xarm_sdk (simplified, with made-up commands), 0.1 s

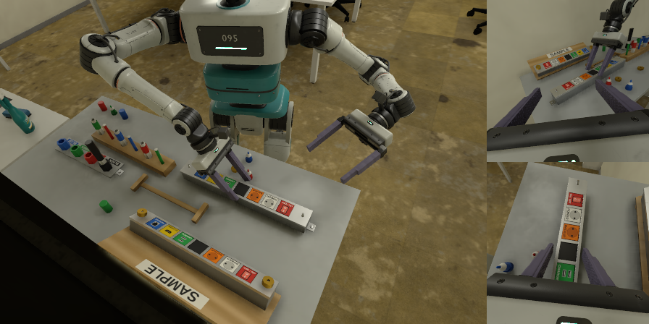R 480 74 55, 16 50 -85, 96 -30 0, 68. L 423 320 147, 64 -70 -32, -74 -67 -1, 128. Base. Camera 949 248 771, -61 -20 -77, -20 97 -9
right.set_servo_cartesian([480.2, 74.0, 55.1, 179.9, -31.9, 72.8])
right.set_gripper_position(449)
left.set_servo_cartesian([423.3, 319.8, 147.4, -177.9, -71.4, -49.9])
left.set_gripper_position(850)
base.move(0.0, 0.0, 0.0)

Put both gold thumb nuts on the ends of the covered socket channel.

right.set_servo_cartesian([469.9, 59.6, 72.3, 179.8, -30.3, 81.9])
right.set_gripper_position(263)
left.set_servo_cartesian([423.1, 319.6, 147.7, -177.8, -71.4, -50.0])
